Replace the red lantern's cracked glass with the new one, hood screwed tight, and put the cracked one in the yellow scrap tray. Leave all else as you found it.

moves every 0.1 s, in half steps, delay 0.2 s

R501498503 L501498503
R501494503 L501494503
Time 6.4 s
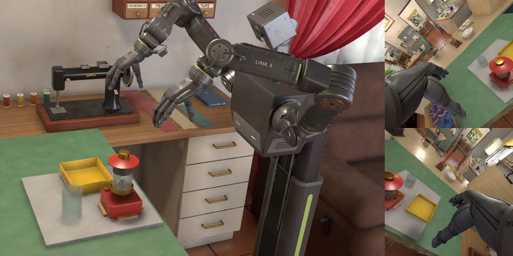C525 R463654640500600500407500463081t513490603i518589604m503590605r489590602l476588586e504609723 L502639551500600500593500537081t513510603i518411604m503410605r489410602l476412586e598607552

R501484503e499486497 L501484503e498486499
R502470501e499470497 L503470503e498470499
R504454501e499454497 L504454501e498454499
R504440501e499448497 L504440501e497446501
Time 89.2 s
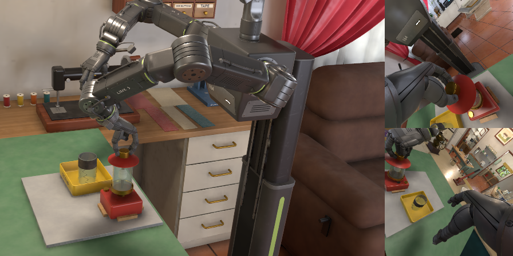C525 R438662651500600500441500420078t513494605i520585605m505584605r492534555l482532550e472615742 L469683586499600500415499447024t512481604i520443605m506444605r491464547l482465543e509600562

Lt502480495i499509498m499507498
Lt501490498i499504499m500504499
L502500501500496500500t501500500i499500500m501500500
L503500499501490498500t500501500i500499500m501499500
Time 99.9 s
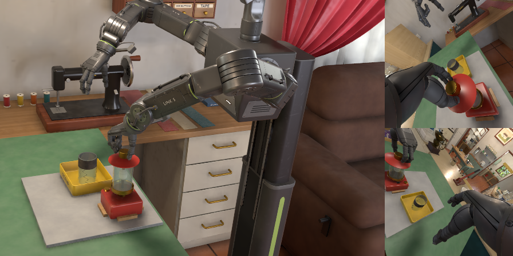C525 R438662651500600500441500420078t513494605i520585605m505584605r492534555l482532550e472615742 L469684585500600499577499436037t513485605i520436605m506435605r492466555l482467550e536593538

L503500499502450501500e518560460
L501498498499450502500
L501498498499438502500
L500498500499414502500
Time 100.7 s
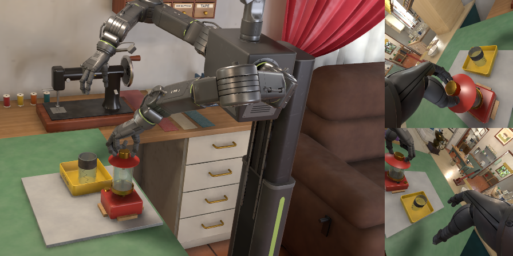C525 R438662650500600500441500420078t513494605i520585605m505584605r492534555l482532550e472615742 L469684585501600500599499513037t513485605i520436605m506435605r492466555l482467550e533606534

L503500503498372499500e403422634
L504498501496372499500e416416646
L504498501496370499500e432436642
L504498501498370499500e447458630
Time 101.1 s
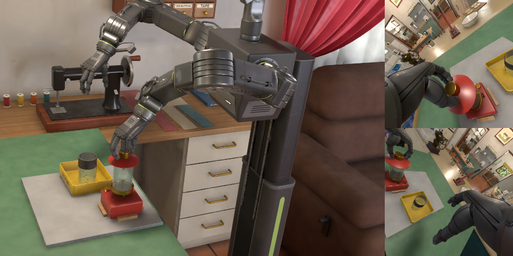C525 R438662650500600500441500420078t513494605i520585605m505584605r492534555l482532550e472615742 L469684585500600501563499578037t513485605i520436605m506435605r492466555l482467550e517596553

L503498499498370499500e456476614
L503496499500372500500e463496589
L502496501500392500500e471508560
L501498503501432498500
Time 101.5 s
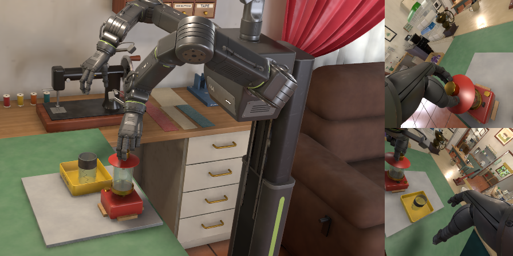C525 R438662651500600500441500420078t513494605i520585605m505584605r492534555l482532550e472614742 L470684585500600500490500600037t513485605i520436605m506435605r492466555l482467550e509590573

L501498503501470498500
hold
hold
hold
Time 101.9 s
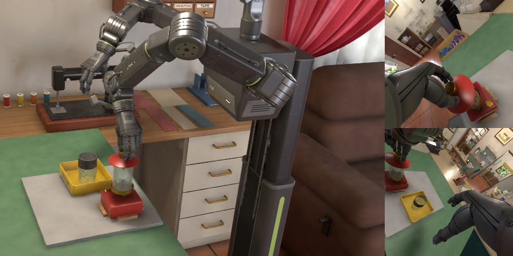C525 R438662651500600500441500420078t513494605i520585605m505584605r492534555l482532550e472614742 L469684585501600500452501588037t513485605i520436605m506435605r492466555l482467550e507592576

L504500499t500495500i500505500m500505500
L505498498502504501500
L505498498502508501500t500495500i500505500
L505498498500512500500t500495500i500504500m500505500
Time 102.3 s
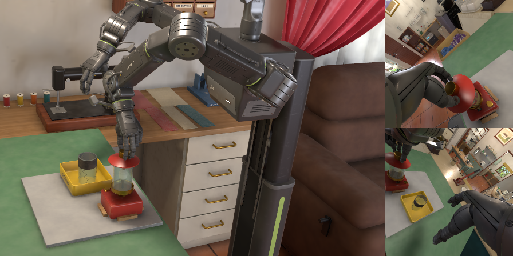C525 R438662651500600500441500420078t513494605i520585605m505584605r492534555l482532550e472614742 L469684585501600500452500588033t513483605i520438605m506437605r492466555l482467550e507592576

L504498499500522500500t501491498i499505499m500503499
L504500499500534500500t502474491i498513496m499511496r500500498l500500499
L503500499499562502500t504460481i497520493m499517492l501500498
L503500497499590502500t503463482i498519493r500500497
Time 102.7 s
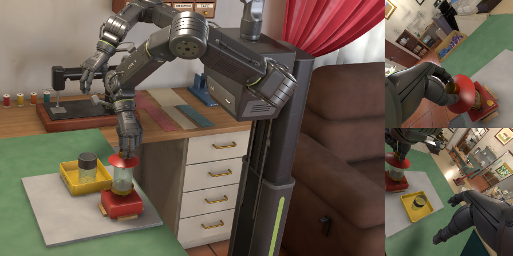C525 R438662651500600500441500420078t513494605i520585605m505584605r492534555l482532550e472614742 L470683585501600500461500592027t513480605i520442606m506441605r492466555l482467550e508590576

L503498497500616500500t503464483i498520493m500517493l501500498e531480454
L504498495500628500500t502467486i499519494m500515494r500500498l500500498e540502410
L503498497500634500500t501472488i499516495m500513495r500500498e551524378
L501500496502636501500t500476491i499513496m499511496r500500498l500500498e561536367
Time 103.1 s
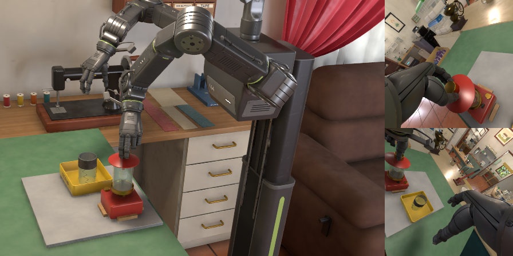C525 R438662651500600499441500420078t513494605i520585605m505584605r492534555l482532550e472614742 L470684586501600500514500599024t514478604i519442605m505442604r492466552l483467547e513587569

L503500499502638501500t499482495i498510498m499508498r500500498e578560353
L503500499502638501500t499485496i498507498m500505499r500500498l500499498e595582347
L503500499501638503500t499487497r500500498e607604355
L502500494501636503500t500489497i499506498m501504498l500499498e606596384
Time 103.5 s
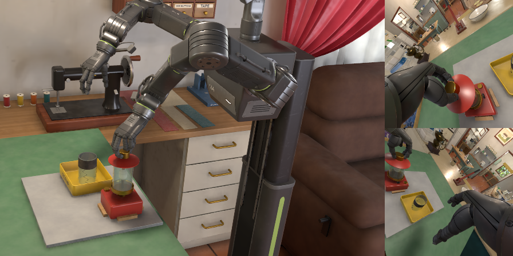C525 R438662651500600500441500420078t513494605i520585605m505584605r492534555l482532550e472615742 L470684586502600500582499557025t513480604i520442605m505442605r492466550l482467545e525596545

L504500495501630503500i500506499m500505499r500499498e586566424
L503500497501620503500t501483495i499509498m500507498l500499499
L503500499501610503500t501475492i499513497m499511497e522488493
L499498497501598503500t501472489i498517495m499514495r499499500e509510493
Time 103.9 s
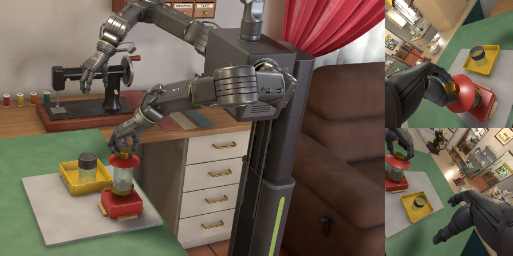C525 R438662650500600500441500420078t513494605i520585605m505584605r492534555l482532550e472615742 L470684585502600499598498481026t513479604i520441605m505441605r492466548l482466543e539607530

L497498497501588503500t502472489m500515494e509558480
L499500497502592501500t501473490i498515495m500513495r499499500
L501500496503608499500t501475491i498513496m500511496
L503500499503626499500t500479493i498511497m500509497
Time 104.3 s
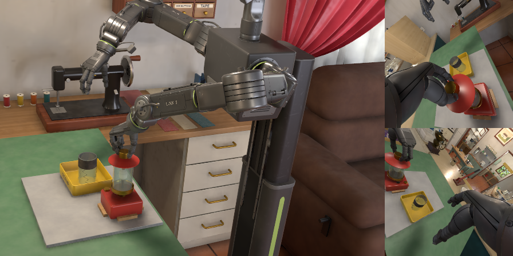C525 R438662651500600500441500420078t513494605i520585605m505584605r492534555l482532550e472615742 L470684585500600498571499430024t513479604i521443605m505442605r491465547l482465543e541613528

L502500501504636499500t500483495i498510498m500508498
L501500503505638498500t499485496i498509498m500507498e413544550
L501500503503638497500t499487497i498508498m500506498e400502569
L502500505503636499500t499489497e392436594
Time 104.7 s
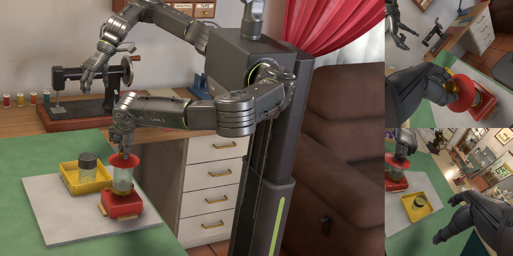C525 R438662651500600500440500420078t513494605i520585605m505584605r492534555l482532550e472615742 L470684585499600499505499400025t513479604i521442606m505441605r491464547l482465543e531625532

L502500505501626498500t499488497e390374629
L503500503500614500500t500484496i499509498m500506498e396342673
L503498499497580501500t501475492i499510497m500508497e424374658
L501496498497544501500t502469489i499512497m499510497
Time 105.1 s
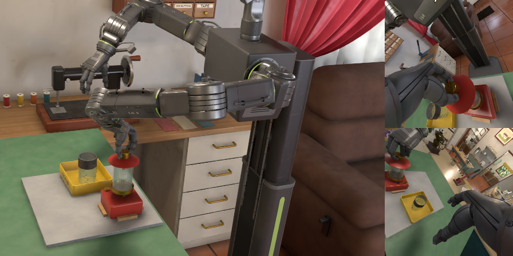C525 R438662650500600500441500420078t513494605i520585605m505584605r492534555l482532550e472614742 L470684586500600501432501426025t513481604i520444605m505443604r491464547l482465543e513609551

L501498498497516501500i498512496
Lt501472490
Lt501475492m500509497
L504498499t501480494i499509498m501507498
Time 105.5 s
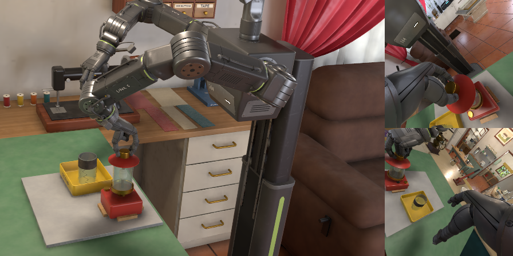C525 R438662651500600500441500420078t513494605i520585605m505584605r492534555l482532550e472615742 L469684586500600500415500448024t513480604i520443605m505443605r491464547l482465543e509600563

Lt501484496i499507498m501506498
L504498501500498500500t500493498i500503499m500502499
L503498499500496500500t499500500i499500500m499500500
L503498499500488500500t500501500i500499500m499499500
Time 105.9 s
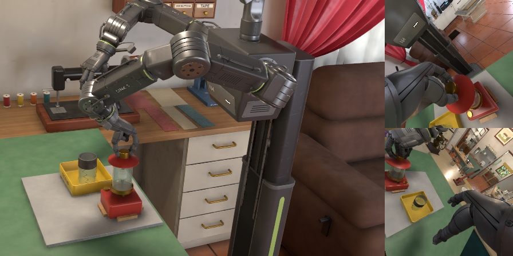C525 R438662651500600500441500420078t513494605i520585605m505584605r492534555l482532550e472615742 L469684586500600500415500448025t512480605i520443605m505443605r491464547l482465543e509600563

L503498499500480500500t500501500i500498500m499498500e508512477
L503498499500454500500t500501500i500498500m500498500e523522446
L503500499500426500500t500504500i500496500m500496500e541530417
L503500497500400500500t501505499i500495500m501496500r500501504l500500502e563536397
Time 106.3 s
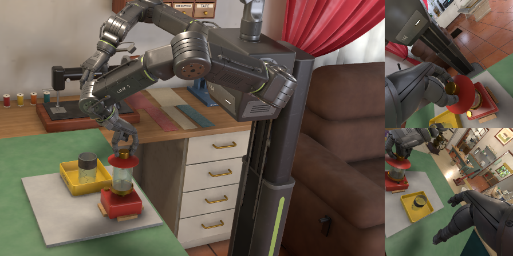C525 R438662651500600500441500420078t513494605i520585605m505584605r492534555l482532550e472615742 L469684586500600500419500441029t511483605i520441605m504441605r491464547l482465543e510601559

L504500495502384501500t501503500r500501503l500501503e580538390
L504498495502374501500m501498500r501502504l501502505e592540394
L503496497501370503500t501499500r500501504l500501503e596536406
L503496499501370503500l500500502e594528423
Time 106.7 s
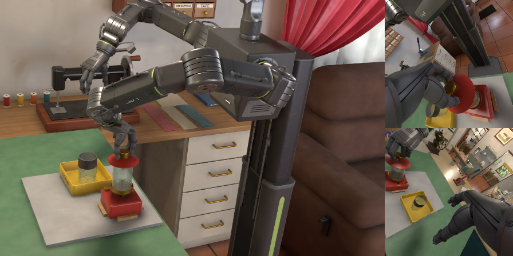C525 R438662651500600500441500420078t513494605i520585605m505584605r492534555l482532550e472615742 L469684585500600499466499406038t512487604i520436605m505437605r491465550l482466545e523607542

L502496501501372503500t500499500r500499503l500500501e580508445
L503496503503392503500r500500502l500500501e557492469
L503494503505418504500l500500501
L503496503503440503500l500500501e504440520
